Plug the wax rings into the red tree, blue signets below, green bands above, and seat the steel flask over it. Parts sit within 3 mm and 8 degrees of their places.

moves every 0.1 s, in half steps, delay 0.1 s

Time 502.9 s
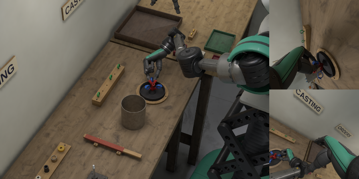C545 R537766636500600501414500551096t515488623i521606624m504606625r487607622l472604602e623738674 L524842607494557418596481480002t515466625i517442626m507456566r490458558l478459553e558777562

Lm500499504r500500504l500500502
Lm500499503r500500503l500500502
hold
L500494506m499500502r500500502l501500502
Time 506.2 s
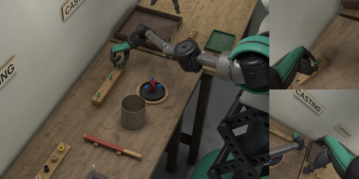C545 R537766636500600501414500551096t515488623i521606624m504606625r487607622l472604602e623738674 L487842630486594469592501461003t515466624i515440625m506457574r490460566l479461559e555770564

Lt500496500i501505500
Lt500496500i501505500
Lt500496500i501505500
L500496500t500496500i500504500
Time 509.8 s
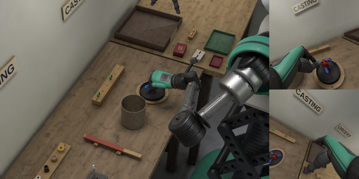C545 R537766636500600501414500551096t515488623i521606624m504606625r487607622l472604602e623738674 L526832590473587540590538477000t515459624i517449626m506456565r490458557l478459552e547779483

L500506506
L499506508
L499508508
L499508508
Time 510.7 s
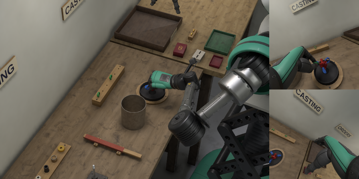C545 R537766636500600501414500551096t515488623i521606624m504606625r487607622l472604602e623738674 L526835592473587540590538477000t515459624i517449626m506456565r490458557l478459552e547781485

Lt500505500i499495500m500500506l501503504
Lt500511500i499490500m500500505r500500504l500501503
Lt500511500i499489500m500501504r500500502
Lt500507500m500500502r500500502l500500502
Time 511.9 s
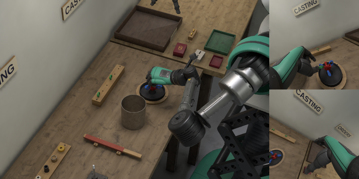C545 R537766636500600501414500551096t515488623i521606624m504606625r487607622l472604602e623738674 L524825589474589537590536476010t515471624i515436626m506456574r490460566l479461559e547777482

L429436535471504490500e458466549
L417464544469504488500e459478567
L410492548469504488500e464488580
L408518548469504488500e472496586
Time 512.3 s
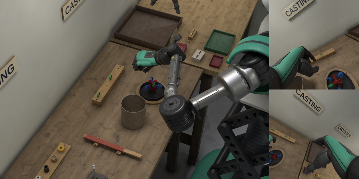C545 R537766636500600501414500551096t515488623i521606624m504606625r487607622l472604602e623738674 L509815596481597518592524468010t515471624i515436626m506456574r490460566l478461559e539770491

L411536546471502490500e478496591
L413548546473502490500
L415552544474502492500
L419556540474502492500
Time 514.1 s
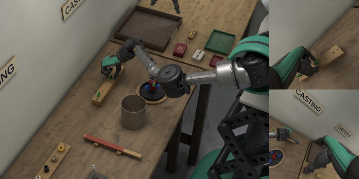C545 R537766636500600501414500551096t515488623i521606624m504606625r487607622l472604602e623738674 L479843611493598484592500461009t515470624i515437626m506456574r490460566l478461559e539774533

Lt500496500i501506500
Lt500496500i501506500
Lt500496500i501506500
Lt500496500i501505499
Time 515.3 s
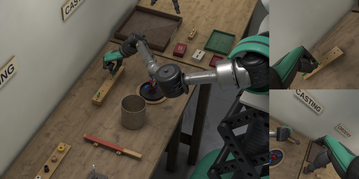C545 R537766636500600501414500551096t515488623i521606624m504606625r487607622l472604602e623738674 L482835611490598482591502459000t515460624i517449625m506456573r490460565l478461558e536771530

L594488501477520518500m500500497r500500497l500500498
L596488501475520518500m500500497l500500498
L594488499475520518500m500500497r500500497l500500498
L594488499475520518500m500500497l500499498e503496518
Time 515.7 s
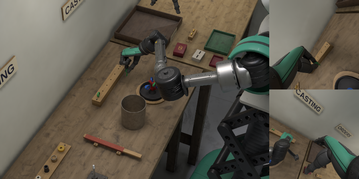C545 R537766636500600501414500551096t515488623i521606624m504606625r487607622l472604602e623738674 L499831610474592470584506446000t515460624i517450625m506456569r490460561l479461555e536771527

L596490499475520518500m500500497r500499498e504496524
L596490501474520520500m500500497l500499498e508500533
L596492499474520520500r500499499e509504537
L592490499477518518500r500499499l500499499
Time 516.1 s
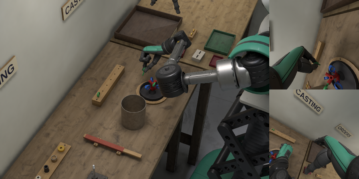C545 R537766636500600501414500551096t515488623i521606624m504606625r487607622l472604602e623738674 L518828609456581460575508434000t515460624i517450625m506456565r490459559l478459553e537771531

L584494498479518517500
L571500495479516515500r500499499
L537512489487510511500
L507520486494504504500
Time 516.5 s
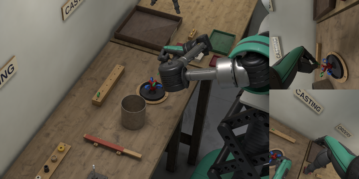C545 R537766636500600501414500551096t515488623i521606624m504606625r487607622l472604602e623738674 L535826608441567456564506424000t515460624i517450625m506456564r490458558l478459552e540773539

L493518489498500500500
L492510495
L496504500
hold
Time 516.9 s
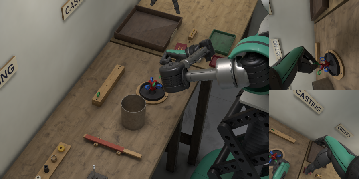C545 R537766636500600501414500551096t515488623i521606624m504606625r487607622l472604602e623738674 L535830606439565455563505422000t515460624i517450625m506456564r490458557l478459552e540774538

hold
hold
L500500498
L496502498502502500500
L494504498504502500500
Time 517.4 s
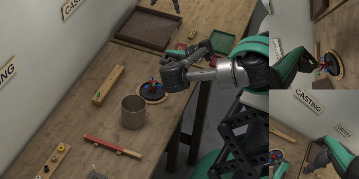C545 R537766636500600501414500551096t515488623i521606624m504606625r487607622l472604602e623738674 L535830606439565455563505422000t515460624i517450625m506456564r490458557l478459552e540774538

L492504497506504500500
L492504495
L490504495502502500500
L490506495
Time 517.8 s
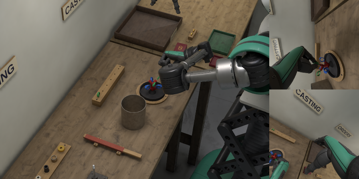C545 R537766636500600501414500551096t515488623i521606624m504606625r487607622l472604602e623738674 L534831606438566458561507421000t515460624i517450625m506456564r490458557l478459552e539774536

L492508495
L494508496e498496498
L494506496
L494506498
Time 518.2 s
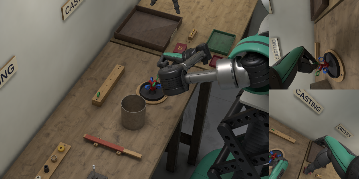C545 R537766636500600501414500551096t515488623i521606624m504606625r487607622l472604602e623738674 L532833605438566458561508421000t515460624i517450625m506456564r490458557l478459552e539774535

L496510496
L496508496
hold
hold
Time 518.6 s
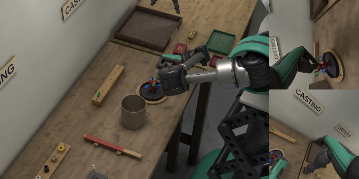C545 R537766636500600501414500551096t515488623i521606624m504606625r487607622l472604602e623738674 L531834604438566458561508421000t515460624i517450625m506456564r490458557l478459552e539774534

L500500500
hold
Lt500494498i500504498m500500502r500500501l501501501
Lt500498500i499500500m500500506r500501504l500501502
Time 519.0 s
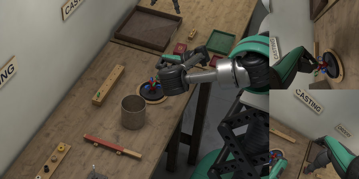C545 R537766636500600501414500551096t515488623i521606624m504606625r487607622l472604602e623738674 L531834604438566458561508421000t515460624i517450625m506456564r490458557l478459552e539774534

Lt500503500i499496500m500500506l501502503
Lt500507500i499490501m500500506l500501506
Lt500511500i498484501m500500504r500500502
Lt500508500m500500503r500500502l500500504
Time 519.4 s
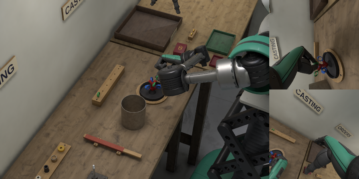C545 R537766636500600501414500551096t515488623i521606624m504606625r487607622l472604602e623738674 L531834604438566458561508421000t515465624i516447626m506456571r490459561l479461557e539774534

Lt500504500i499492499m500500502
Lr500500502
Lr500500502
hold
L502498500r500501502
L512486507
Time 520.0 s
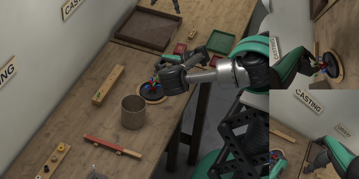C545 R537766636500600501414500551096t515488623i521606624m504606625r487607622l472604602e623738674 L531834604438566458561508421010t515471625i515436626m506456574r490459565l478461560e539774534

L519470513502500500500
L512452501504496498500
L495442480506492494500
L473438454509488491500e474468448
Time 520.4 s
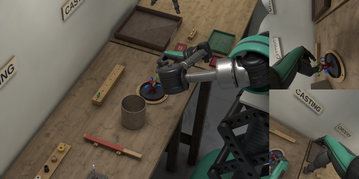C545 R537766636500600501414500551096t515488623i521606624m504606625r487607622l472604602e623738674 L533829606438567459562509422010t515471625i515436626m506456574r490460566l479461560e538773535

L454438439511484489500e471462426
L439446433511482487500e478466414
L426456437513480485500e486470411
L415476448513480485500e494476421
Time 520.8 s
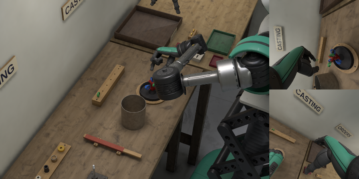C545 R537766636500600501414500551096t515488623i521606624m504606625r487607622l472604602e623738674 L525817594449575458570509429010t515471625i515436626m506456574r490460566l479461560e533766520

L405496461513480487500e498482438
L400514475513480487500
L397528485513482487500
L398534491513482487500
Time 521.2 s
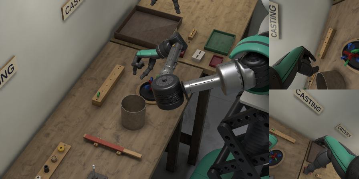C545 R537766636500600501414500551096t515488623i521606624m504606625r487607622l472604602e623738674 L506815586463584459580507441010t515471625i515436626m506456574r490460566l479461560e532762507

L398536493513484489500
L400536493513484489500
L400538493513484489500e499504520
L406542493513484489500e498504530
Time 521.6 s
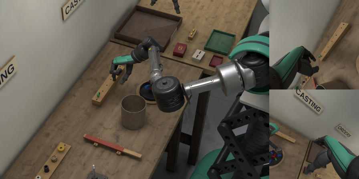C545 R537766636500600501414500551096t515488623i521606624m504606625r487607622l472604602e623738674 L485823584476590463587503452010t515471625i515436626m506456574r490460566l479461560e532764507

L414544496513486491500
L440552500508492495500
L468560502504496498500
L490556503
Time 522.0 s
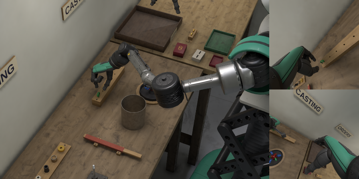C545 R537766636500600501414500551096t515488623i521606624m504606625r487607622l472604602e623738674 L468832584487594468592499461010t515471625i515436626m506456574r490460566l479461560e533766514

L500544502
L502528500
L502514500
L502506502
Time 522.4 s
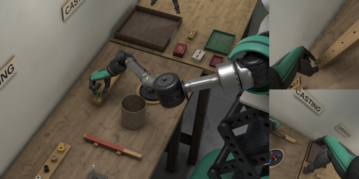C545 R537766636500600501414500551096t515488623i521606624m504606625r487607622l472604602e623738674 L467842584487594468592500461010t515471625i515436626m506456574r490460566l479461560e534770517

hold
hold
hold
L498498500
L496498502t500496500i500505500
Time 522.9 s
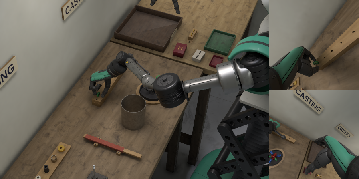C545 R537766636500600501414500551096t515488623i521606624m504606625r487607622l472604602e623738674 L467843584487594469592500461010t515471625i515436626m506456574r490460566l479461560e534770518

Lt500494500i501507500
L500500502i501507500
Lt500495500i501507500
Lt500495500i501507500
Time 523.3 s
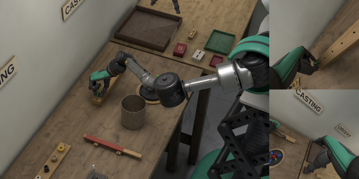C545 R537766636500600501414500551096t515488623i521606624m504606625r487607622l472604602e623738674 L466843585487594469592500461002t515466625i516442626m506456574r490460566l479461560e534770518

Lt500495500i501506499
L500496500t500495500
L500482500t500495500
L502466500t500495498i500504499r500500499
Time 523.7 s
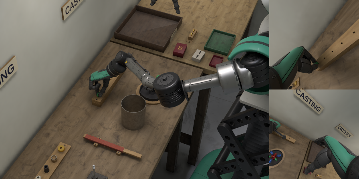C545 R537766636500600501414500551096t515488623i521606624m504606625r487607622l472604602e623738674 L466843585487594468592500461000t515462625i517450625m506456574r490460566l479461560e534770518

L514456507498500494500t501492496i501508497m500500497r500500497l500500497
L529454516495500488500l501500497
L548462529491500479500t501491498i501509497m500500497r500500497e493478520
L567476539488500471500t501491498m500500497r500500497l501499498
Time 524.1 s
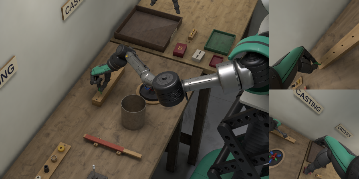C545 R537766636500600501414500551096t515488623i521606624m504606625r487607622l472604602e623738674 L469835586491594467592496461000t515461624i517451625m506456572r490460564l479461557e533767517

L577482544486500467500m500500497l500500498
L579482544486500465500m500500497r500500497l500500498
L579482542486500465500m500500497l500500498
L577482544486500465500m500500497r500499498l500499498
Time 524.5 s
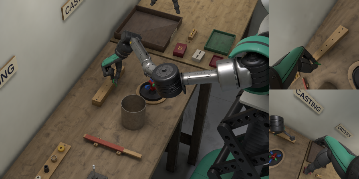C545 R537766636500600501414500551096t515488623i521606624m504606625r487607622l472604602e623738674 L485830594511590459589472463000t515460625i517450625m506456568r491460561l479460555e533765526

L577482544488500465500m500500497l500499498
L577484542488500465500r499499499
L576490537488502469500r499499499
L570498531490502473500
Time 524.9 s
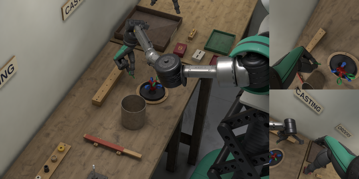C545 R537766636500600501414500551096t515488623i521606624m504606625r487607622l472604602e623738674 L502827602532581451579448467000t515460625i517450625m506456565r490459559l479459553e536765538

L551510514493500483500r500499499e512502525
L532518500m500499500r500499499e504506502
L514516495
L506512496
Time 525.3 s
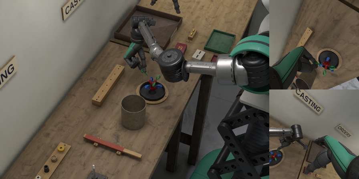C545 R537766636500600501414500551096t515488623i521606624m504606625r487607622l472604602e623738674 L514827605542573446571437469000t515460625i517450625m506456565r490458558l479459552e539765544

L502504498
hold
hold
hold
